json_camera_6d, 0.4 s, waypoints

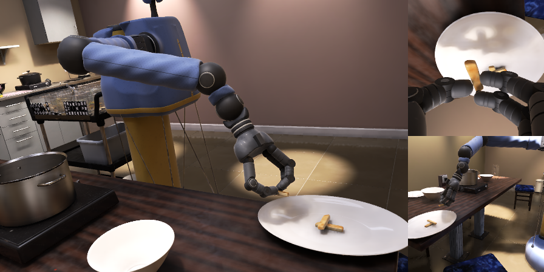R 196 143 849, 48 85 -24, 84 -35 42, 4, tips 0 -16 159, 15 14 160, -15 8 159. Camera 1251, -14 -95 -29
{"arm": {"position": [0.196, 0.143, 0.849], "rotation": [-0.269, 0.399, 0.877, 0.838, -0.352, 0.417], "gripper": 0.004, "thumb": [0.000, -0.016, 0.159], "index": [0.015, 0.014, 0.160], "middle": [-0.015, 0.008, 0.159]}}

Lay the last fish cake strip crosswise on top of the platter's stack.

{"arm": {"position": [0.275, 0.158, 0.801], "rotation": [-0.402, 0.452, 0.796, 0.738, -0.356, 0.574], "gripper": 0.001, "thumb": [0.000, -0.013, 0.157], "index": [0.015, 0.010, 0.158], "middle": [-0.015, 0.008, 0.159]}}
